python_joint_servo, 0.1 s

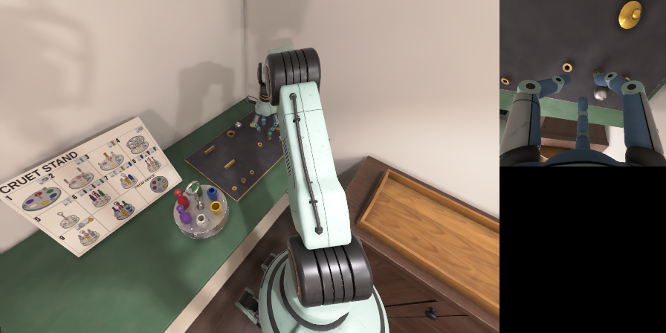R joints 44 47 68 7 60 59, 436 -433 904, -1 1 -100, -28 -96 0, 42, tips 0 -29 146, 25 15 147, -25 15 147. Torso joints 261. Base. Camera 23 152 1504, 41 -47 -78, -76 -65 0
arm.servo_j([0.763, 0.816, 1.183, 0.117, 1.047, 1.035])
arm.gripper.move(0.042)
arm.move_thumb(0.000, -0.029, 0.146)
arm.move_index(0.025, 0.015, 0.147)
arm.move_middle(-0.025, 0.015, 0.147)
torso.move(0.261)
base.move(0.000, 0.000, 0.000)

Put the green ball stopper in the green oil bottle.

arm.servo_j([0.800, 0.894, 1.097, 0.116, 1.049, 0.956])
arm.gripper.move(0.043)
arm.move_index(0.026, 0.015, 0.147)
arm.move_middle(-0.026, 0.015, 0.147)
